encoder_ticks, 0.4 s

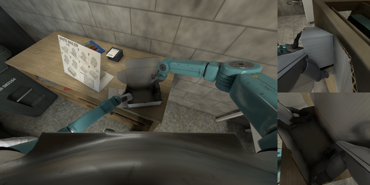R joints 72 23 -101 70 88 -66 28, 421 -122 67, -65 -12 -75, 68 34 -65, 71, tips 15 3 124, 21 91 125, 0 88 125. L joints 9 26 -47 95 1 -19 -43, 453 89 33, 82 9 -56, -11 99 -1, 0, tips 10 -37 124, 19 -47 124, 2 -51 123. Torso joints 450. Base. Head 0 60. Camera 96 0 640, 51 0 -86, 0 -100 0
2866,2304,904,2843,3044,1297,2362,71,15,3,124,21,91,125,0,88,125,2154,2349,1519,3131,2062,1831,1563,0,10,-37,124,19,-47,124,2,-51,123,450,0,0,2048,2049,2726

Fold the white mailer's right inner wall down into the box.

2860,2271,915,2793,3060,1283,2307,70,15,3,124,21,90,125,1,86,125,2162,2357,1521,3111,2067,1848,1565,0,21,-68,110,19,-33,117,5,-40,117,449,0,0,2048,2049,2726
